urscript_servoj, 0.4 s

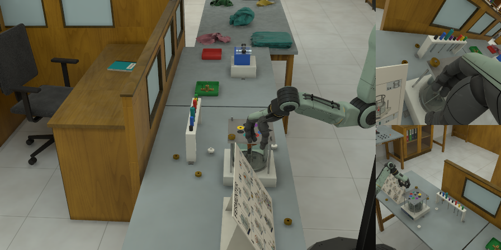R joints -1 1 114 -38 -103 65, 498 -111 250, 1 -1 -100, 22 -97 1, 41, tips 19 26 149, 31 86 150, 8 86 150, -13 49 80. Torso joints 838. Base. Camera 1150 1223 1151, -24 -84 -49, -96 29 -3
servoj([-0.0173, 0.0181, 1.9972, -0.6553, -1.7940, 1.1413])
rq_move(163)
set_thumb([0.019, 0.026, 0.149])
set_index([0.031, 0.086, 0.150])
set_middle([0.008, 0.086, 0.150])
set_ring([-0.013, 0.049, 0.080])
set_torso([0.838])
set_base([0.000, 0.000, 0.0000])

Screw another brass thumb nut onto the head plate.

servoj([-0.2592, -0.0433, 1.9361, -0.6869, -1.9023, 1.4731])
rq_move(164)
set_thumb([0.019, 0.025, 0.149])
set_ring([-0.013, 0.049, 0.079])
